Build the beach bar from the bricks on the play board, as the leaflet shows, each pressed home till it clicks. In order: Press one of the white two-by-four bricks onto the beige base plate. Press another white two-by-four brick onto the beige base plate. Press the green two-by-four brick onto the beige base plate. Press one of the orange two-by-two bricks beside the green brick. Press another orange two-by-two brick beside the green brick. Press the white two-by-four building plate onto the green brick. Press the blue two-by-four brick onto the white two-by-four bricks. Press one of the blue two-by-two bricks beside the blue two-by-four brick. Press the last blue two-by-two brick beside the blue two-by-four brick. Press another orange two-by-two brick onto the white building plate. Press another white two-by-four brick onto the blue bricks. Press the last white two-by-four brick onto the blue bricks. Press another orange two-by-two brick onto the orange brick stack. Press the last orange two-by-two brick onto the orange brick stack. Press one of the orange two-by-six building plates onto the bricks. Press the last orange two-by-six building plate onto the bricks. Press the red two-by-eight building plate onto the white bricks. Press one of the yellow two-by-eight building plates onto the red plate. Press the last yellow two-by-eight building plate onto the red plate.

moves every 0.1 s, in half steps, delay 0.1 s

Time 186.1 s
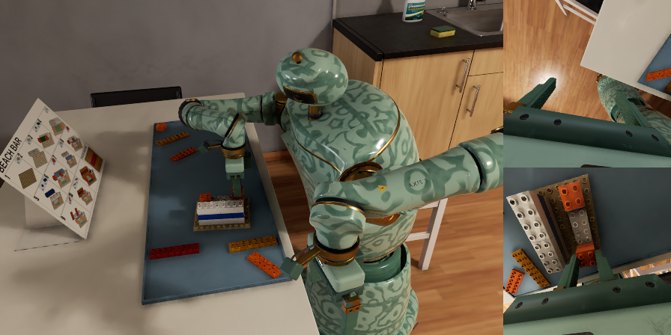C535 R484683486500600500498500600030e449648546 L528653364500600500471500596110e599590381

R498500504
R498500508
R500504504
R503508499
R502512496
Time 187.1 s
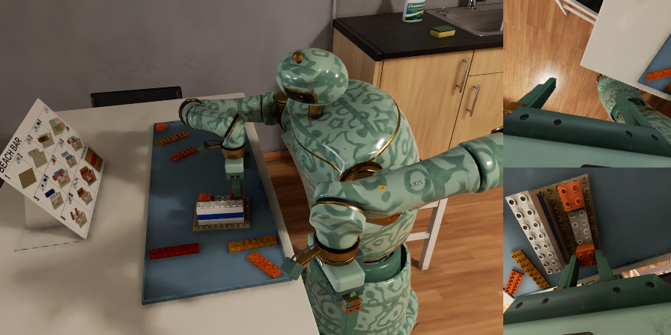C535 R483683486500600500498500600030e450648547 L528653364500600500471500596110e599590381

hold
hold
hold
R502500501500500500514
hold
hold
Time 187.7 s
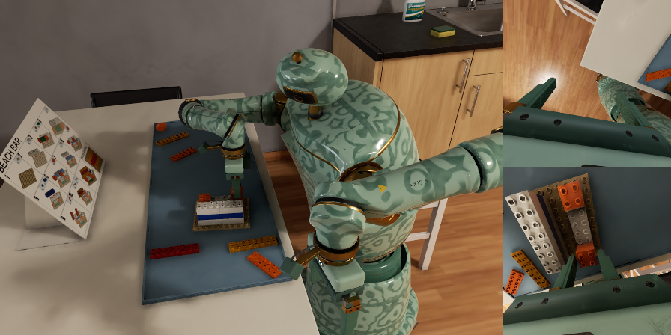C535 R484684486500600500498500600044e449648547 L528653364500600500471500596110e599590381

hold
R500498500
hold
R496482503
R490450506
R466436521500502500503
R428456543500504500500
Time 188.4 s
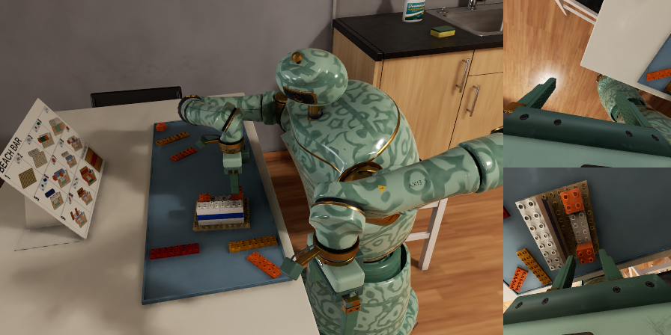C535 R482677487500600500498500600044e449645547 L528653364500600500471500596110e599590381

R403484569500506500503
R398500589500506500500
R412504602500506500500
R428504614
R440506622502504501505
